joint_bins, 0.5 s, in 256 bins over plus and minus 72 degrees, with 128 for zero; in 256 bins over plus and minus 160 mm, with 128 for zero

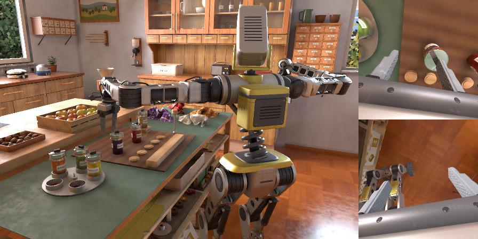R joints 8 88 11 128 -80 107 -140, 295 -360 228, 0 0 -100, 0 -100 0, 110. L joints 88 105 -86 97 87 -87 42, 284 591 158, 6 8 -100, 77 -64 -1, 74. Torso joints 402. Base. Camera -998 619 555, 92 -27 -28, -28 -96 1

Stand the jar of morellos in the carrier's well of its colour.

128 128 128 128 128 128 128 255 125 102 133 136 120 126 168 172 128 128 128 128
